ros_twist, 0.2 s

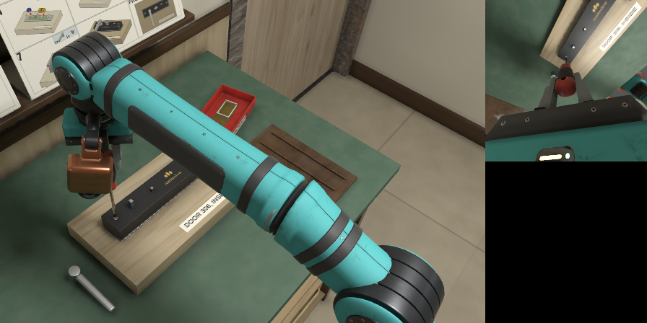R 814 117 266, 0 1 -100, -63 -77 -1, 31. Base. Camera 250 427 992, 41 -52 -75, -72 -69 8

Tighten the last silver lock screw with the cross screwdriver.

twist: {linear: {x: 0.000, y: 0.004, z: -0.030}, angular: {x: -0.03, y: 0.00, z: 0.58}}
gripper: {position: 0.022}
cmd_vel: {linear: {x: 0.000, y: 0.000}, angular: {z: 0.00}}
